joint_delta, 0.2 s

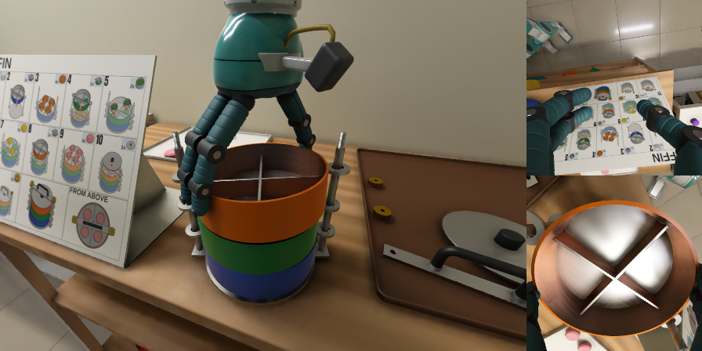R joints 95 44 -80 108 89 -81 -38, 412 -47 139, 5 1 -100, -53 85 -2, 126, tips 0 -83 140, 12 83 140, -12 83 140. L joints 132 84 -114 85 -62 92 70, 461 398 349, 0 -1 -100, 64 76 0, 49, tips 0 34 146, 12 -32 147, -12 -33 147. Torso joints 480. Base. Head -9 30. Camera 197 -15 260, 85 -14 -50, -16 -99 0

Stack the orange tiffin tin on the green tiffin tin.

R500499499499499500502500t500498499i500502499m500502499 L501500500500500501500501t500501500i500500500m500500500 B500500500 E501500
